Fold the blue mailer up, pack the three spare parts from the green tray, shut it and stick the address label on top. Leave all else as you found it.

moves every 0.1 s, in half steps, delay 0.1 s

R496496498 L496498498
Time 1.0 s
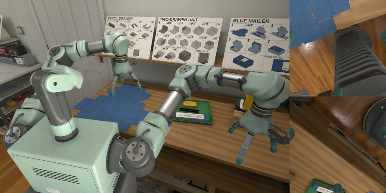C532 R588617355500600500402500522142t500418647i571541647m429541647e542573406 L470605447500600500598500478142t500582647i571459647m429459647e401558437

L470498504498500490500
L427498516495502476500
L384498525493504462500
L357500531490506454500
L348500533489506451500
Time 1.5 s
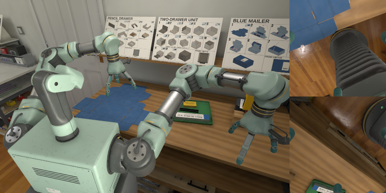C532 R588617355500600500402500522142t500418647i571541647m429541647e542573406 L461605450512599497597488477142t500582647i571459647m429459647e390561440

L350500532489506451500
R502500496 L378500525491504461500
L422500514496502474500
hold
hold
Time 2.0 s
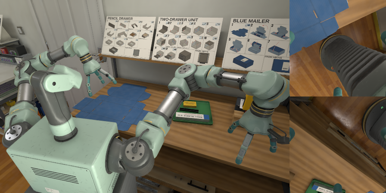C532 R587617355500600500402500522142t500418647i571541647m429541647e542573405 L438605455538592491589461476142t500582647i571459647m429459647e354575441

hold
L498498499
hold
B501503500
B503510501
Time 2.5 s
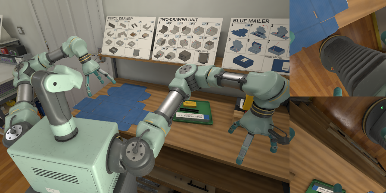C532 R588617355500600500402500522142t500418647i571541647m429541647e542573405 L437605456538592491589461476142t500582647i571459647m429459647e352576441

B505520503
B508531504
B510542506
B512551507
B514558508
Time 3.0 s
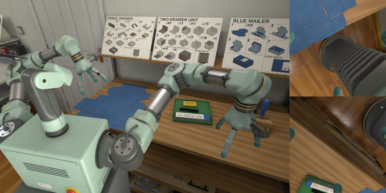C532 R575618364500600500402500520142t500418647i571541647m429541647e531573412 L423605462538592492589461477142t500582647i571459647m429459647e340577445

B516564508
B517568509
B517571509
B517572510
B517572510
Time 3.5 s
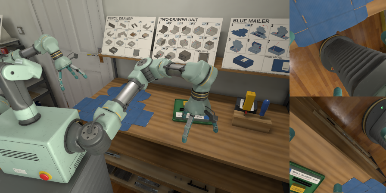C532 R544617382500600500402500518142t500418647i571541647m429541647e500573429 L389605476538592493590461480142t500582647i571459647m429459647e309577456

B517569509
B516565508
B514559508
B513551507
B511542506
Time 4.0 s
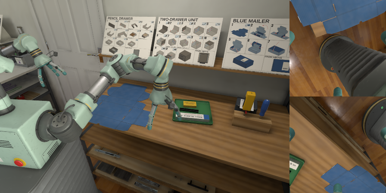C532 R511617400500600500401500515142t500418647i571541647m429541647e466573445 L354605489539592494590461483142t500582647i571459647m429459647e274576467

B508533504
B505523503
B503512501
hold
hold
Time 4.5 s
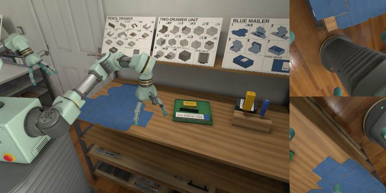C532 R499617407500600500401500514142t500418647i571541647m429541647e451573453 L341605494539592494590460484142t500582647i571459647m429459647e259576472

hold
hold
hold
hold
hold
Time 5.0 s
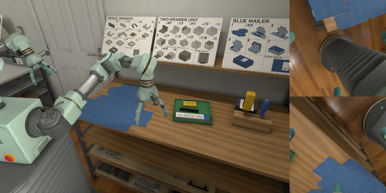C532 R500617407500600500401500514142t500418647i571541647m429541647e451573453 L342605494539592494591461484142t500582647i571459647m429459647e259576472

hold
hold
R499504497e497510503 L499504497e504508502
R498518499e497524503 L498518499e504522502
R498538499e498544504 L496538498e504542502
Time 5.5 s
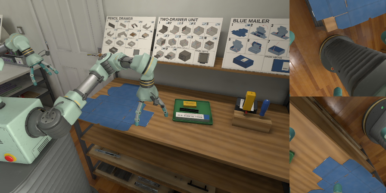C532 R500618407500600500401500514142t500418647i571541647m429541647e451573453 L342606494539592494591461484142t500582647i571459647m429459647e259577472

R498556499e498560505 L498556499e501558503
R498566499e499570506 L499568497e500566504
R499562497e500568504 L499564497e501564503
R497556497e498562504 L499556497e502560501
R497542497e496550500 L497542497e504550500
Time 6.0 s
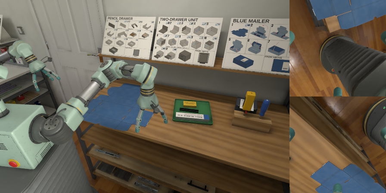C532 R500629407500600500401500514142t500418647i571541647m429541647e451583453 L342617494539592494591461484142t500582647i571459647m429459647e258586472

hold
hold
hold
hold
hold
R500458515489510495500t500502500i499499500m501499500
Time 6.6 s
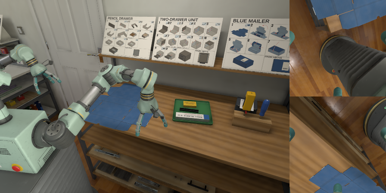C532 R500633407500600500401500514142t500418647i571541647m429541647e451589453 L342621494539592494591461483142t500582647i571459647m429459647e259592472

R501414533478518490500t500510500i492495500m508495500
R502376549468526484500t500512500i490494500m510494500
R502362555464530482500t500511500i491495500m509495500
R502360555465530480500t500507499i491495499m509495499
R502366551468530479500t500506500i491495500m509495500
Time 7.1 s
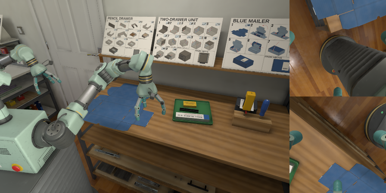C532 R501616413506598484404510525123t500431647i560535647m440535647e445587456 L342621494539592494591461484142t500582647i571459647m429459647e259592472

R501400538477522483500t500505500i491495500m509495500
Rt500506500i490494500m510494500
Rt500507500i490494500m510494500
R500492500t500508500i490494500m510494500
Rt500508500i490494500m510494500
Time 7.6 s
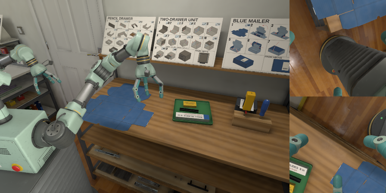C532 R501601419511595470409522534094t500440647i546526647m454526647e440583456 L342621494539592494591461484142t500582647i571459647m429459647e258592472

Rt500508500i490494500m510494500
Rt500508500i491495500m509495500
Rt500508500i495498500m505498500
Rt500511500i497498500m503498500
Rt500502500i496498499m504498499
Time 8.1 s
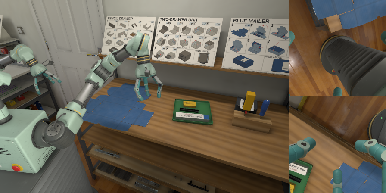C532 R501601419511595470409522534068t500453647i534520647m466520647e440583456 L342621494539592494591461484142t500582647i571459647m429459647e258592472

R499496493498502499500t500510498i485491495m515491495
R497494483497506501500t500505500i499500500m501500500e509508500
R494490464493516501500t500509498i493496498m507496498
R488484442489526504500t500501501i507504502m493504502
R483478420485538504500
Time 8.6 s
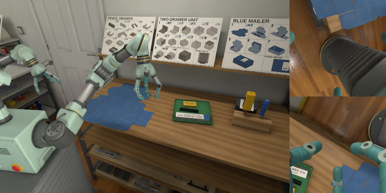C532 R501600416510594468410522538050t500464646i527516645m473516645e441584455 L342621494539592494591461484142t500582647i571459647m429459647e258592472

R475472399481548505500e540498478
R465466382475560507500e552502472
R453460370472568509500e561504466
R438452363467578511500e566502459
R423444361461588514500e569500452
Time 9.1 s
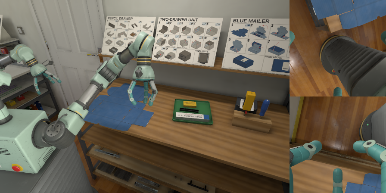C532 R495595396492589455427526563059t500462647i532519646m468519646e449583451 L342621494539592494591461484142t500582647i571459647m429459647e259592472

R408436366459596515500e572502446
R395430375453602517500e577504440
R385424390450606519500e577508435
R381418408446608524500e577512429
R379412431444610528500e577514425
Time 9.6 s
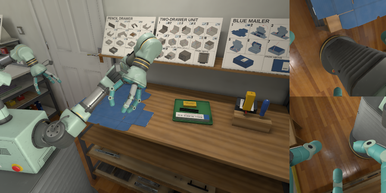C532 R475582372451572450474543587059t500462647i532519646m468519646e463583440 L342621494539592494591461484142t500582647i571459647m429459647e259592472

R384408455442610533500e578518418
R395408480441610535500e571520418
R410410500439608539500e568524416
R428412519439604543500e563528416
R446416533440598546500e558530418
